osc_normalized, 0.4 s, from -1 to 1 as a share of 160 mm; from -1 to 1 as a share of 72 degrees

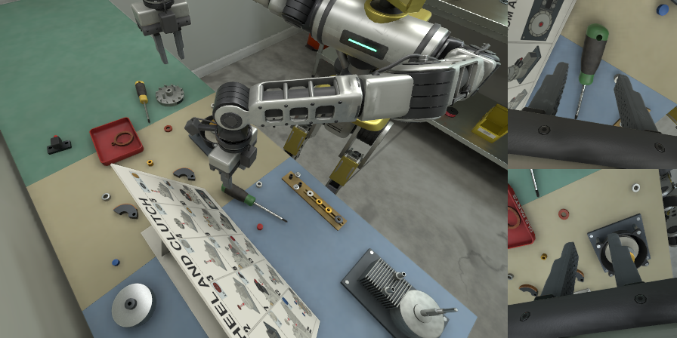R 404 -370 224, 0 0 -100, -95 31 0, 34. L 514 -62 106, 0 -1 -100, -99 -16 0, 52. Base. Camera 742 151 594, -46 -32 -83, -63 77 5

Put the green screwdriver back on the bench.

done
